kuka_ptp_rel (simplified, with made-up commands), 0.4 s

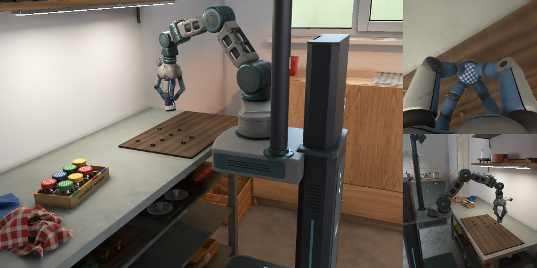R joints 68 -54 32 83 5 58 146, 580 -286 144, 11 -7 -99, -96 -27 -8, 30, tips 0 -25 156, 24 0 156, 0 24 155, -25 0 155. Torso joints 576. Base. Camera -392 1319 592, 43 -84 -32, -90 -44 -3

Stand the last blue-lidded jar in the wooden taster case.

PTP_REL {A1 -0.01, A2 -11.89, A3 -5.00, A4 7.97, A5 0.88, A6 -2.74, A7 5.31}
GRIP(15.1)
SET_index({index_x 1.0, index_y 0.0, index_z 0.0})
SET_middle({middle_x 0.0, middle_y 1.1, middle_z 0.1})
SET_ring({ring_x -1.1, ring_y 0.0, ring_z 0.2})
